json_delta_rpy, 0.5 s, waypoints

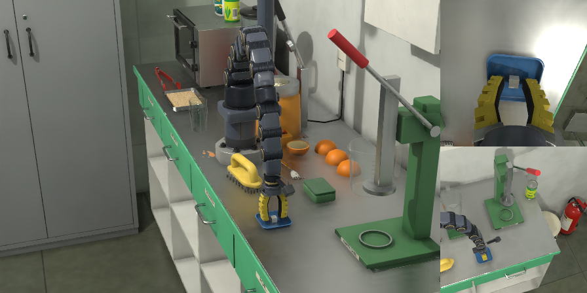R 434 -50 907, 10 0 -100, 0 -100 0, 29. Camera 1966 -631 1834, -88 25 -41, 29 96 -3

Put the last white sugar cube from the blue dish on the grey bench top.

{"arm": {"position": {"x": 0.4, "y": 0.2, "z": -2.8}, "rotation": {"roll": 0.0, "pitch": -0.2, "yaw": 0.0}, "grip": 0.12}}
